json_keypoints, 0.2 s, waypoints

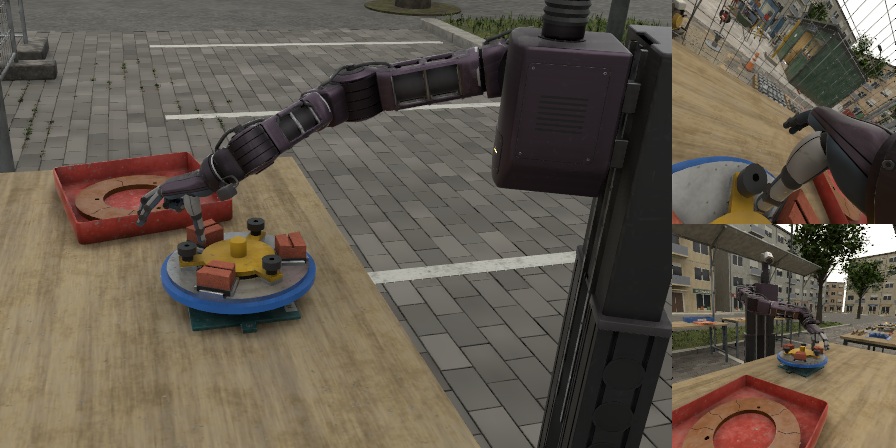R 635 100 133, 25 0 -97, 97 1 25, 81, tips 9 -14 102, 20 89 104, 6 90 105, -8 34 56, -17 33 50. Base. Camera 200 1108 651, 14 -90 -42, -98 -17 4
{"arm": {"points": [604.9, 99.5, 249.6, 586.3, 99.6, 120.8, 683.6, 100.2, 146.0], "thumb": [9.3, -13.7, 101.6], "index": [20.3, 89.1, 103.9], "middle": [5.6, 89.7, 105.2], "ring": [-8.3, 33.7, 55.6], "little": [-17.5, 32.5, 49.7]}, "base": [0.0, 0.0, 0.000]}

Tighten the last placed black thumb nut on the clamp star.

{"arm": {"points": [600.1, 109.9, 251.6, 581.0, 109.6, 122.9, 678.5, 110.3, 147.7], "thumb": [12.0, -11.5, 102.7], "middle": [5.5, 89.9, 105.2], "ring": [-8.3, 33.7, 55.7], "little": [-17.2, 32.5, 49.8]}, "base": [0.0, 0.1, 0.001]}
